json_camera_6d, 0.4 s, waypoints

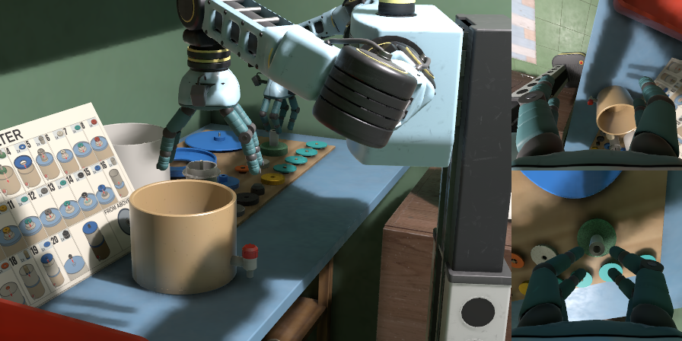R 63 -120 2138, 0 95 31, 64 -24 73, 33, tips 18 -25 131, 19 25 131, -19 25 132, -19 -24 131. L -65 -15 1144, 0 95 32, -99 -5 12, 112, tips 18 66 131, 19 -66 131, -19 -66 131, -19 66 131. Base. Camera 640, 1 -95 -31
{"right": {"position": [0.063, -0.120, 2.138], "rotation": [-0.771, -0.202, 0.604, 0.637, -0.237, 0.734], "gripper": 0.033, "thumb": [0.018, -0.025, 0.131], "index": [0.019, 0.025, 0.131], "middle": [-0.019, 0.025, 0.132], "ring": [-0.019, -0.024, 0.131]}, "left": {"position": [-0.065, -0.015, 1.144], "rotation": [-0.131, 0.312, -0.941, -0.991, -0.045, 0.123], "gripper": 0.112, "thumb": [0.018, 0.066, 0.131], "index": [0.019, -0.066, 0.131], "middle": [-0.019, -0.066, 0.131], "ring": [-0.019, 0.066, 0.131]}, "base": [0.000, 0.000, 0.000]}

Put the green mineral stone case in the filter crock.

{"right": {"position": [0.064, -0.095, 2.147], "rotation": [-0.771, -0.204, 0.603, 0.637, -0.239, 0.733], "gripper": 0.033, "thumb": [0.018, -0.025, 0.131], "index": [0.019, 0.025, 0.131], "middle": [-0.019, 0.025, 0.132], "ring": [-0.019, -0.024, 0.131]}, "left": {"position": [-0.065, -0.016, 1.144], "rotation": [-0.131, 0.311, -0.941, -0.991, -0.045, 0.124], "gripper": 0.112, "thumb": [0.018, 0.066, 0.131], "index": [0.019, -0.067, 0.131], "middle": [-0.019, -0.066, 0.131], "ring": [-0.019, 0.066, 0.132]}, "base": [0.000, 0.000, 0.000]}
